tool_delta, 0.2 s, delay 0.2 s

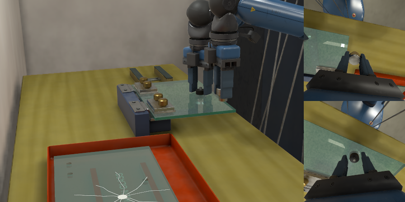R 133 381 1341, 0 100 0, 73 0 -68, 42. L 171 334 1146, 0 100 0, 23 0 -97, 33. Base. Camera 454, -1 30 96, 100 3 0

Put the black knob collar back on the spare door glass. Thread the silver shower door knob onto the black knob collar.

R501497467500501509500 L502454500500500480488 B500500500
